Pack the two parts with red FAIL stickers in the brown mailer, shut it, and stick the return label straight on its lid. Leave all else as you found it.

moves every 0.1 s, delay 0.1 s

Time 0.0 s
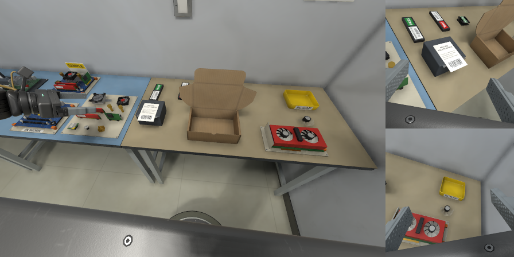C553 R627544322508551585588456518110e656525216 L408592345568548555568487428110e347582252 E506553

hold
R500497500 L500497500
R500490500e500490500 L500490500e500490500
R500482500e500482500 L500482500e500481500
R500476500e500477500 L500477500e500476500
R500478499e500478500 L500478499e500478500
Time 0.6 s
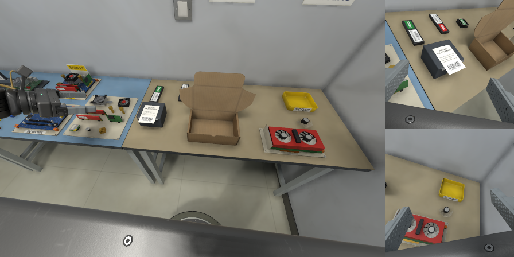C553 R627543322508551585588456518110e655526216 L408592346568548555568487428110e346583252 E506553

R500483500e501482500 L500482500e501482499
R500491500e501491501 L500491500
hold
hold
hold
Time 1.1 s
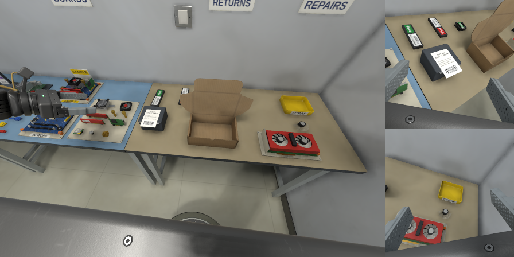C553 R627544322508552585588456518110e656525216 L408592345568549555568487428110e347582252 E506553

hold
B501500501
B508500509
B521500523
R499501504 L499501502 B536501540
R499502508 B548502554
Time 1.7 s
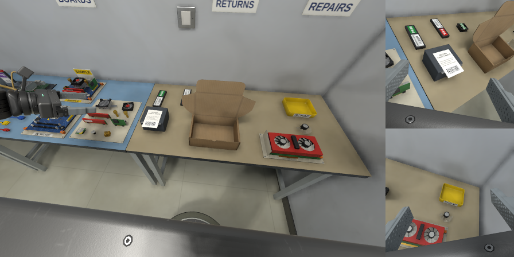C553 R627543323508551586588456518110e656525224 L407591346568548555568488428110e346582253 E506553

R499502509 B555503562
R498501505 B558503564
L498500499 B556503561
B551503555
B540502545
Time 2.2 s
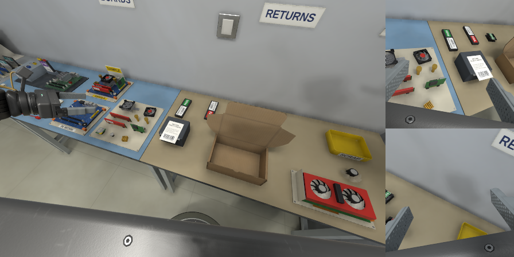C553 R626544323508552585588457518110e655524216 L407592345568549555568487428110e346582251 E506553

R500499497 L500499499 B527501529
R501498495 L501498497 B512501513
R502497492 L502497496
hold
hold
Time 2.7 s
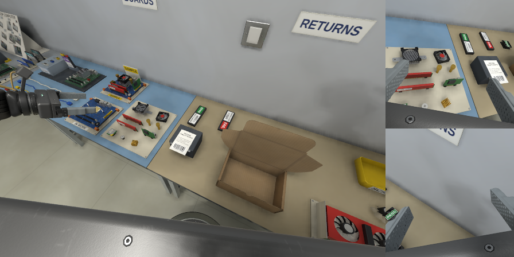C553 R627544322508552585588456518110e656525215 L408592345568549555568487428110e347582251 E506553

hold
R499502505
hold
hold
hold
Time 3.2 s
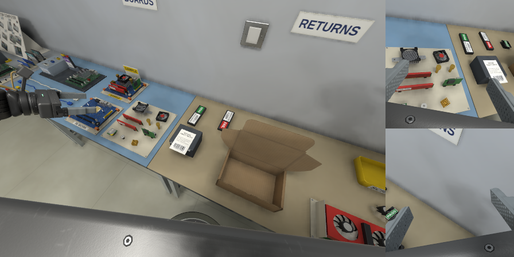C553 R627544322508552585588456518110e656525215 L408592345568549555568487428110e347582251 E506553

hold
hold
B500500500 E499500
E484501
E456504
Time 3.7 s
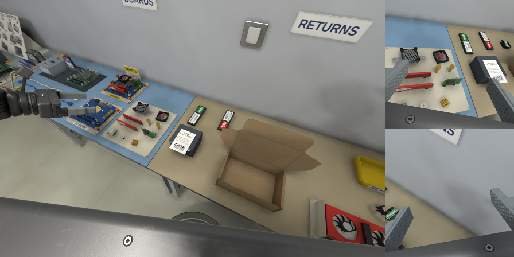C553 R627544322508552585588456518110e656525216 L408592345568549555568487428110e347582251 E506553

E421507
E392509
E377510
E380510
E400508
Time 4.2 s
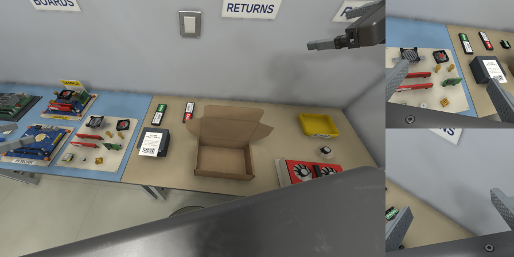C555 R580543365473552581574456552110e649525279 L370592300541549577591487460110e351582190 E483555

E434505
hold
hold
hold
hold
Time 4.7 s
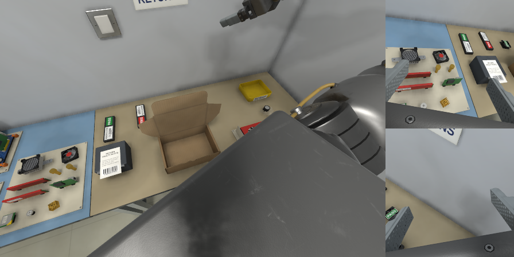C557 R528543385446551567551456574110e622524329 L354591250511548587599487495110e375581140 E462557

hold
hold
R498507499499498499474 L505502507500500500462
R495516498497496499500 L510505515499499500500
R490529497495492498500 L517509527498499500500
R488538497494489498500 L522511536497499500500
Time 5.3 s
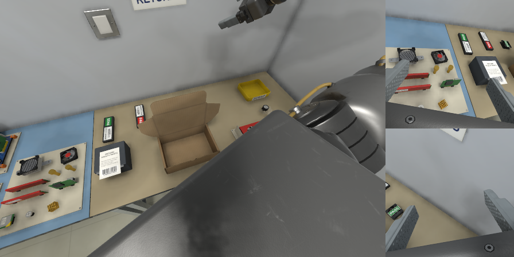C557 R526547385444554563547458577086e622526331 L356592253510549586599487496102e374581141 E462557

R487544496493488497500 L525513540496498500500e480489524
R487544494493488497500 L525513539496498501500e481504534
R488546492493487496500 L526513539496498501500e483522548
R487549490492485496500e490546515 L528515543495497500500e484531562
R487553490491484496500e494532507 L530516547493497500500
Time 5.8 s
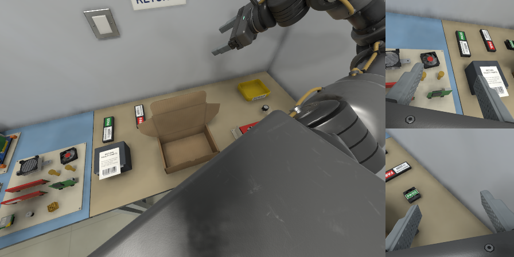C557 R519568382436563543527465590084e618546339 L368599272507555583599487500072e365581155 E462557

R490556490490485496500e497519502 L531516549492497501500e485515578
R490555488490485496500e495518504 L532516548491496501500e485500577
R490554486491484496500 L532516547490496501500e487486577
R490552485491484496500e488525509 L531516546490496501500e491478576
R491553484491485496500 L530516546490495501500e497473577
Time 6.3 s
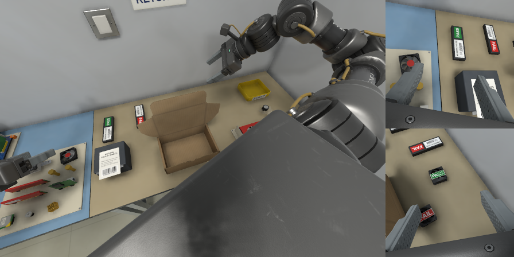C557 R514596376433573515499480598084e615559342 L383607296501567574599489508072e358586192 E462557

R492553483491486496500 L530517545489495501500e503468578
R492553481492486496500 L531517545489495501500e510465578
R492550480492486497500e481530507 L531517545489495501500e516463575
R492544482493488497500e484520507 L531517545490496501500e523462570
R494536484495491497500 L530517545490496501500e530461568
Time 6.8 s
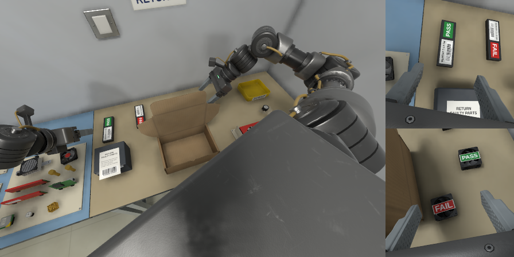C557 R509622367437577487474495596084e606575346 L398616319495579561598492518072e360571230 E462557

R496527487496493498500 L531517545491496501500e538469565
R498517492498496499500 L531516545492496501500e543474560
R499508497499498499500 L532516545492497501500e547484555
L531516546493497500500
R500498500 L532516546494497500500
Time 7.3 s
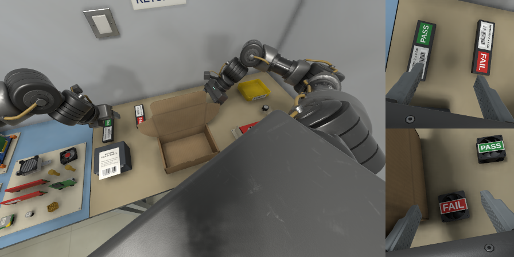C557 R508631362441578478466500594084e601581348 L414625345489588547596498526072e384556266 E462557

L531516544495498500500
L530515542496499500500
L526512536497499500500
R500500500 L520510526
L512507515
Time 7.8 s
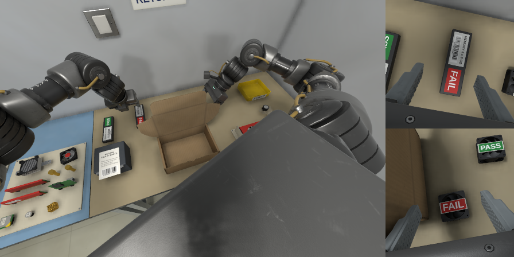C557 R508631362441578478466500594084e601581348 L426630363487590541596500529072e406557280 E462557

L505504506500500499500
hold
hold
hold
R499506499 L500507501
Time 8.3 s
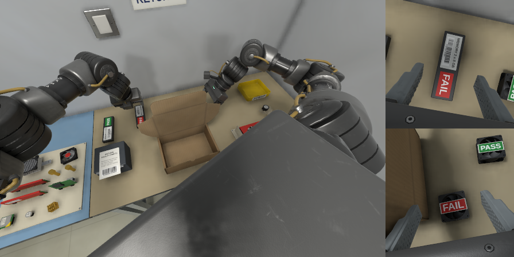C557 R508631362441578478466500594084e602581348 L429632366488591541596500529072e413558283 E462557

R497514498 L499514502
R495524498 L499524504
R494531498 L499531506
R494536497 L499536507
R494536496 L498536506
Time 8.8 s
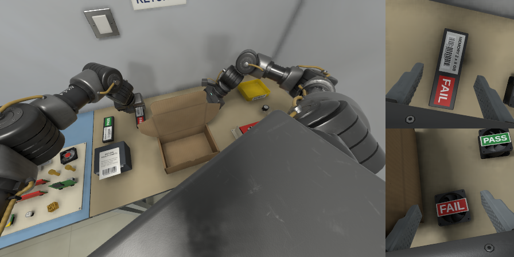C557 R506641362441578478465500594084e600586347 L428642368488591540596500529072e417563284 E462557

R494530497 L499530505
R495525498 L499524504
R496519498 L500519504
R498515498 L499515503
R499509499 L499509502
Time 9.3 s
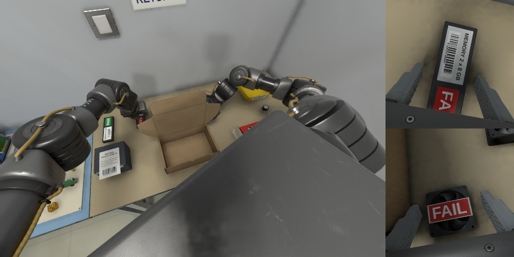C557 R503655360441578478465500594084e596594345 L428656371488591541596500529072e428573285 E462557

hold
hold
R499499500500500500470 L500499499500500500470
hold
L500500500
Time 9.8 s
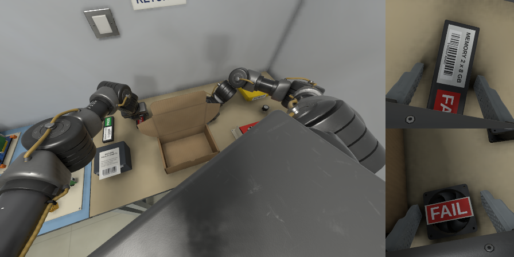C557 R503656360441578478466500594083e596595345 L428657371488591541596500529063e428574285 E462557

hold
hold
hold
R500498499 L500499500500500500493
R500491499500500500493 L500492500500500500504
R500482501500500500504 L500482499
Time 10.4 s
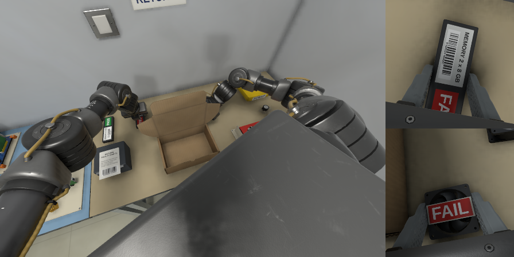C557 R503656360441578478466500594060e596594345 L428657371488591540596500529047e428573285 E462557

R502471506500502500500 L498471496
R505465513500505500500 L495464490
R512463525500510500500 L488464477500501500500
R519464534500513500500 L482467464500502500500
R523463532500515500500 L479474454499504500500
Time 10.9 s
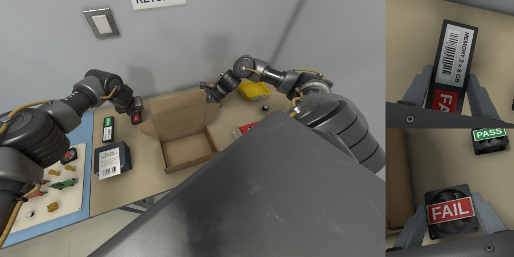C557 R506641367439578484475500597060e601584346 L425642365488590541596500529048e407564280 E462557

R523462525500515500500 L480479449499506499500
R519469518500512500500 L484484446499508499500
R513480514500507501500 L487486445500510500500
R506491509500504501500 L490489444499513500500
L493491444499515500500
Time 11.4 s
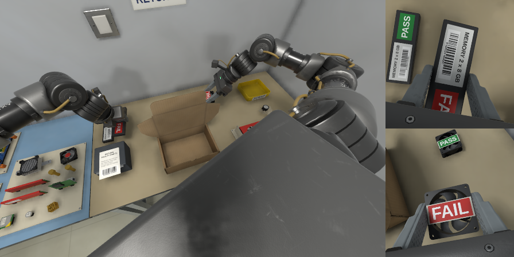C557 R515627378437578495493500600060e608574345 L417633343492590542598500518048e385560267 E462557

L497493443499517500500
L500494441499518500500
R500499499 L502495441499519499500
L503496441499519499500
L504497444499519499500
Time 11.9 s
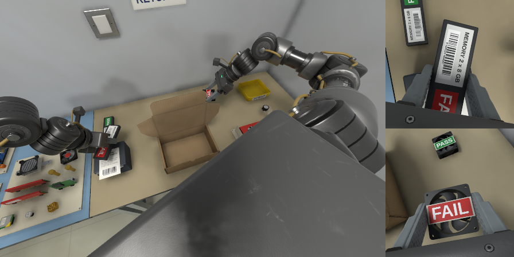C557 R516627379437577496495500600060e609573345 L416629315504590543599501490048e367559247 E462557

L503498450499517500500
R500500500 L502499461499513500500
L502499472499509500500
L501500485499505499500
hold
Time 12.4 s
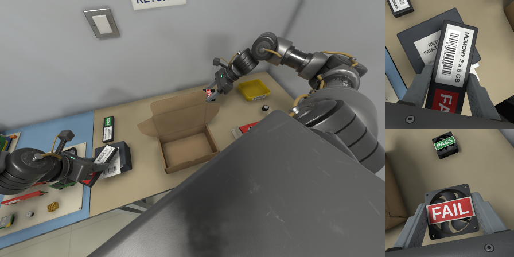C557 R516627379437577496495500600060e609573345 L417628292515591540594500465048e358559229 E462557

L500501499500501500500
L500500500
hold
B497500496
B489500485
